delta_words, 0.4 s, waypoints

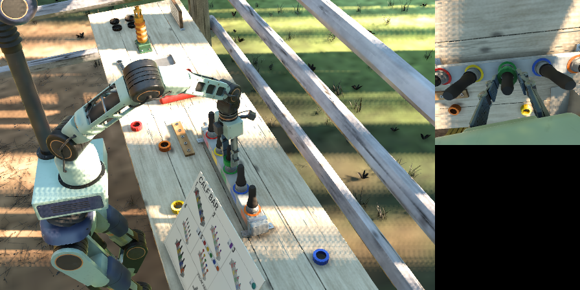R -13 1149 1260, -1 100 0, 47 0 -88, 47. Base. Camera 1268, -3 65 76, 100 5 0

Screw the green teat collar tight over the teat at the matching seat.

R down 12 tipaway 0 close 4
